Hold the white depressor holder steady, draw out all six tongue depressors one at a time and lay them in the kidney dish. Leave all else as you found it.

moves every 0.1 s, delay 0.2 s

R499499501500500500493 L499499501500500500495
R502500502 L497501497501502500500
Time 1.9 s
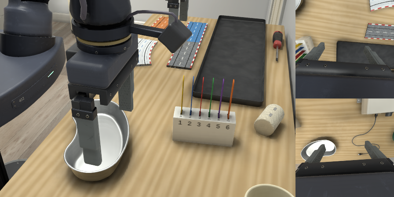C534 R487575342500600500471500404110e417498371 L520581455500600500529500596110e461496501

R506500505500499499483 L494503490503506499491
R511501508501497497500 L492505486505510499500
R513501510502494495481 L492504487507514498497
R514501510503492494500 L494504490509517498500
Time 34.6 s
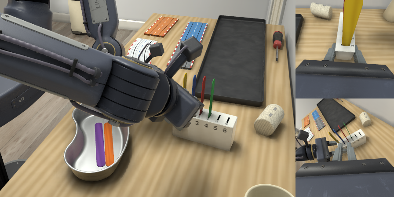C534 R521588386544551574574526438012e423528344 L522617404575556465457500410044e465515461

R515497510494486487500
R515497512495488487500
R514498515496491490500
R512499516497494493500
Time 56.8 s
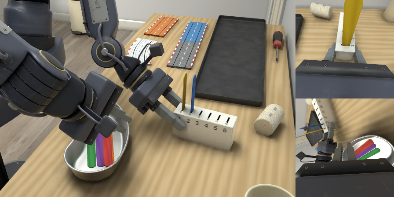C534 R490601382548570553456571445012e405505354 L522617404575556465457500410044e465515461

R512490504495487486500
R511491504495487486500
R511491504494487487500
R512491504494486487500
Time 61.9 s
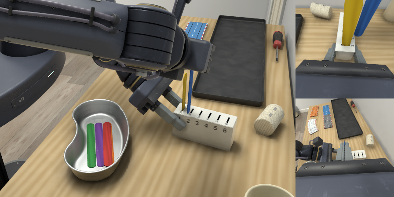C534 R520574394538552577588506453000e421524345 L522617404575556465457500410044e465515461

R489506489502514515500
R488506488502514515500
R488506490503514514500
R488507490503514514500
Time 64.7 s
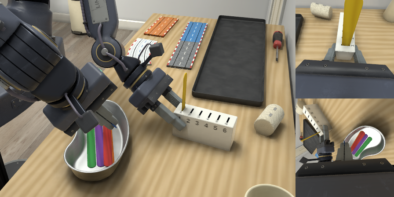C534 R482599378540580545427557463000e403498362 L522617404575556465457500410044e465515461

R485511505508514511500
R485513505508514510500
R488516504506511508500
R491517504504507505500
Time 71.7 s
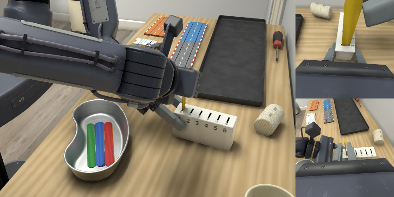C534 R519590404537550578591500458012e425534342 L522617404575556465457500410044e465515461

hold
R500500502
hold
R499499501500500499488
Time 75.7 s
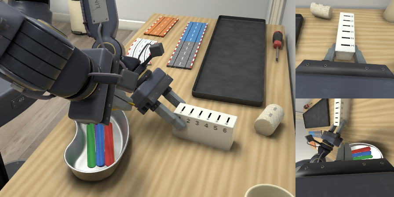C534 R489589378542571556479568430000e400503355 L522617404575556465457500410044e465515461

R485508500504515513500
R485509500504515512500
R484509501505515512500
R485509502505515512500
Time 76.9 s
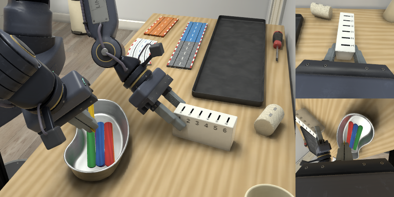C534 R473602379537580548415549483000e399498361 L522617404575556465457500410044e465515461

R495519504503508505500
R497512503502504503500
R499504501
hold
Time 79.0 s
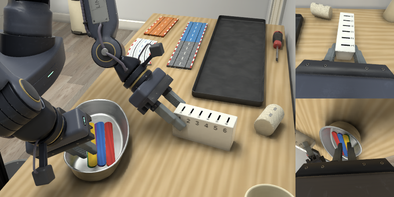C534 R470615381535580548409542496012e404502357 L522617404575556465457500410044e465515461

R495453495500500500522 L498499499499495500500
R494455493 L498499498500491500500
R494458493500500500508 L498499498500489499500
R495468494 L498499497500488499500
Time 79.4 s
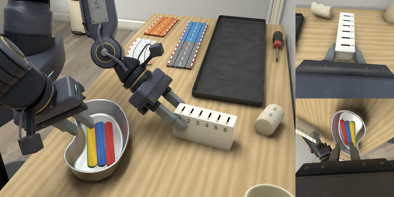C534 R469597379536580548410543496034e393493367 L522617403576556468462500408044e463516458

R496478496 L498499497500488500500
R497489499 L499499497500490500500
L499499499500493500500
hold
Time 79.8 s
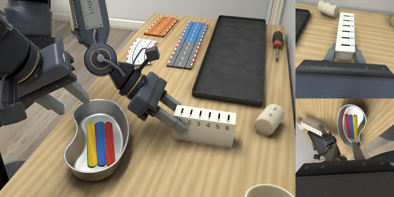C534 R467585376536580548410543496040e387490371 L522617402581556482478500402044e459518452

hold
hold
R500499501
hold
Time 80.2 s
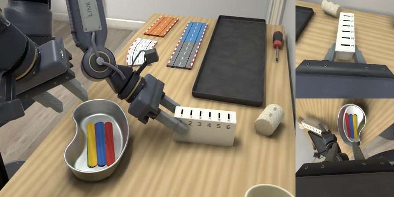C534 R467585376536580548410543496040e387490371 L522617402581556485482500402044e459519452

L498499501
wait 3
L500499501499500500524
hold
hold
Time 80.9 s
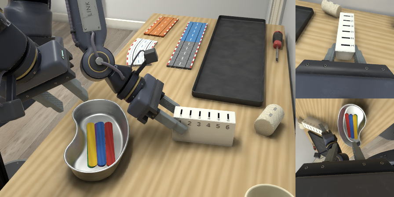C534 R467585376536580548410543496040e388490371 L521617402581556485482500402044e459518452

hold
hold
hold
L498498501
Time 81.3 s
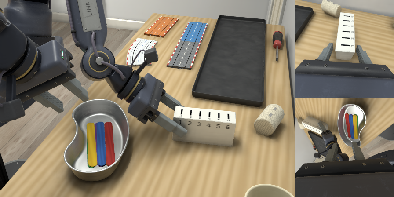C534 R467585376536580548410543496040e388490371 L521616402581556485482500402068e459518452

L493493502
L487486503
L480475504
L475466505
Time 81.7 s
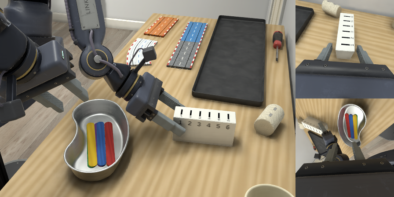C534 R467585376536580548410543496040e388490371 L519614402581556485482500402068e457516453

L473461505
L475460505
L477459505
L480461504
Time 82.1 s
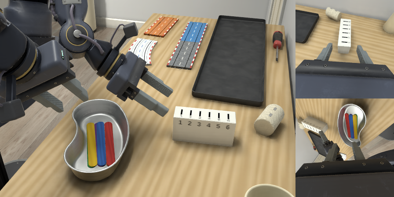C534 R467585376536580548410543496040e388490371 L509599404581556485482499402068e450505460

L485468503
L491479503
L495489502
hold
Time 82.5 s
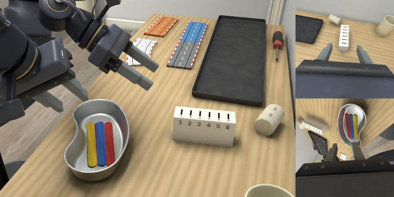C534 R467585376536580548410543496040e388490371 L503587405581556485482499402068e445497467

hold
hold
hold
hold
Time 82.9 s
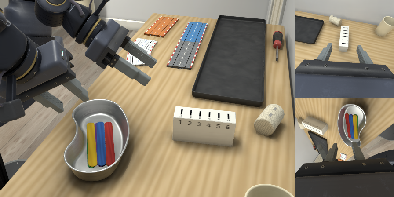C534 R467585376536580548410543496040e388490371 L502586405581556485482500402068e444497468

hold
hold
hold
hold
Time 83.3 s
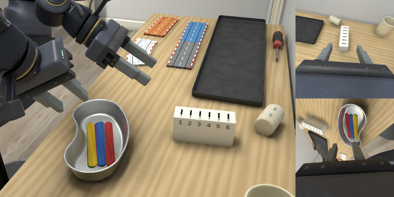C534 R467585376536580548410543496040e388490371 L502586405581556485482500402068e444497468

done
